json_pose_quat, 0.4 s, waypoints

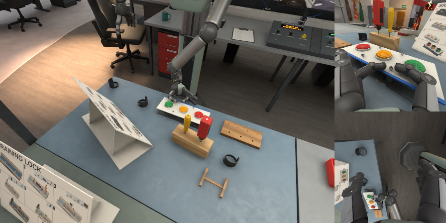R 444 -276 317, 0 1 -100, -100 -1 0, 126, tips 0 -73 145, 23 71 147, 0 71 147, -23 71 147. L 647 202 59, 88 47 -8, 47 -88 2, 16, tips 0 18 129, 23 -97 134, 0 -16 131, -23 -98 133. Base. Camera 1344 444 759, -62 -28 -73, -44 90 2
{"right": {"position": [0.444, -0.276, 0.317], "rotation": [0.001, -0.709, 0.705, 0.003], "gripper": 0.126, "thumb": [0.000, -0.073, 0.145], "index": [0.023, 0.071, 0.147], "middle": [0.000, 0.071, 0.147], "ring": [-0.023, 0.071, 0.147]}, "left": {"position": [0.647, 0.202, 0.059], "rotation": [0.158, -0.710, -0.185, -0.661], "gripper": 0.016, "thumb": [0.000, 0.018, 0.129], "index": [0.023, -0.097, 0.134], "middle": [0.000, -0.016, 0.131], "ring": [-0.023, -0.098, 0.133]}, "base": [0.000, 0.000, 0.000]}

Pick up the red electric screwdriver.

{"right": {"rotation": [0.001, -0.709, 0.705, 0.002]}, "left": {"position": [0.647, 0.202, 0.093], "rotation": [0.145, -0.757, -0.196, -0.606], "gripper": 0.020, "thumb": [0.000, 0.019, 0.129], "index": [0.023, -0.102, 0.129], "middle": [0.000, -0.018, 0.131], "ring": [-0.023, -0.102, 0.130]}}
